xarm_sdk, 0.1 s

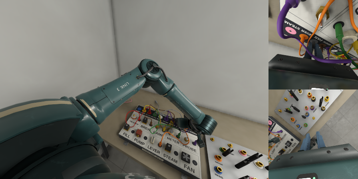R 349 -229 187, 24 -10 -97, -40 -92 -1, 22. L 537 55 62, 49 35 -80, -58 81 0, 10. Base. Head 40 34. Camera 96 57 538, 63 53 -56, 64 -76 0
right.set_servo_cartesian([348.9, -228.5, 186.9, -179.7, -15.1, -23.6])
right.set_gripper_position(168)
left.set_servo_cartesian([537.3, 55.4, 62.1, -179.7, 36.9, -144.3])
left.set_gripper_position(81)
base.move(0.0, 0.0, 0.0)
head.move(40.1, 34.4)

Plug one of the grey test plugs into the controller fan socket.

right.set_servo_cartesian([349.7, -228.7, 186.5, -179.7, -15.0, -23.6])
left.set_servo_cartesian([536.6, 54.9, 52.9, -179.7, 36.2, -144.5])
left.set_gripper_position(0)
base.move(0.0, 0.1, 0.0)
